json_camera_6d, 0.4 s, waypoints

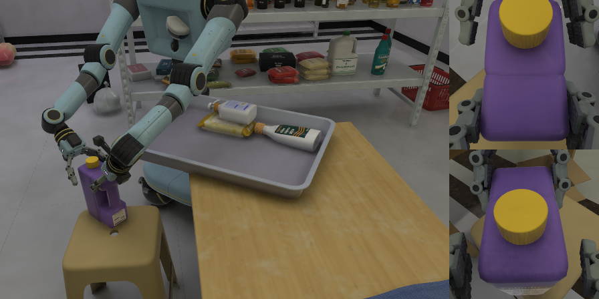R -414 82 1214, 63 76 -14, -63 41 -66, 104. L -367 105 1183, -47 45 76, 66 -39 65, 74. Camera 1311, 0 -85 -52
{"right": {"position": [-0.414, 0.082, 1.214], "rotation": [0.447, -0.501, -0.741, -0.633, 0.407, -0.658], "gripper": 0.104}, "left": {"position": [-0.367, 0.105, 1.183], "rotation": [-0.585, -0.803, 0.114, 0.658, -0.388, 0.645], "gripper": 0.074}}

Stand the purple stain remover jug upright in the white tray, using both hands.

{"right": {"position": [-0.414, 0.083, 1.214], "rotation": [0.449, -0.499, -0.741, -0.634, 0.407, -0.658], "gripper": 0.064}, "left": {"position": [-0.366, 0.105, 1.183], "rotation": [-0.584, -0.804, 0.116, 0.661, -0.387, 0.643], "gripper": 0.065}}
